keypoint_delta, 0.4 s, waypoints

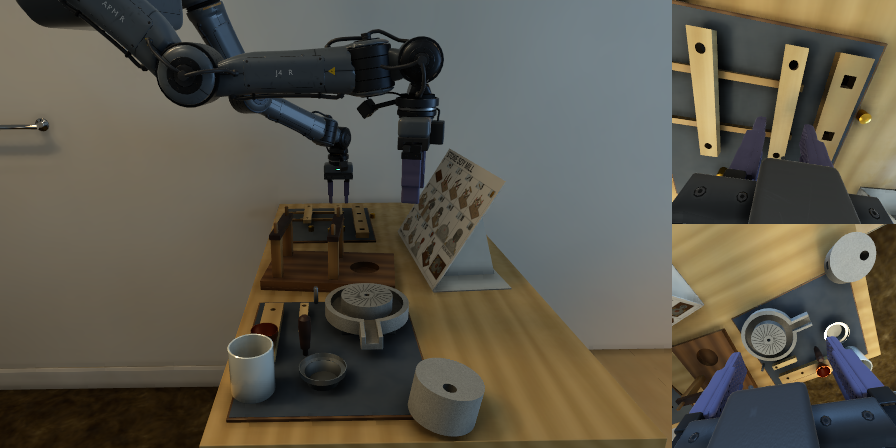R 132 214 825, 0 100 0, -24 0 -97, 94. L 6 456 1614, 0 100 0, 100 0 0, 41. Base. Camera 528, 0 32 95, 100 1 0

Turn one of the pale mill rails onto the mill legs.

R500500500 L500542500499500501499500499 B500500500
